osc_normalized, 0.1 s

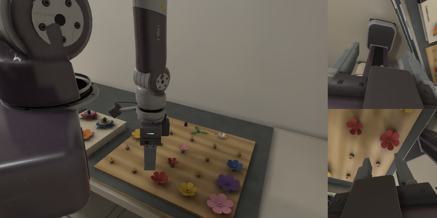R 161 -379 88, 0 2 -100, -94 33 0, 50. L 349 29 276, 0 0 -100, 0 -100 0, 94. Base. Camera -285 -218 469, 82 -36 -44, -39 -92 4

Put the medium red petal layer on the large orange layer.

[-0.045, -0.029, -0.017, 0.007, -0.003, -0.017, -0.07, 0.000, 0.000, 0.000, 0.000, 0.000, 0.000, -1.00, 0.000, 0.000, 0.000]
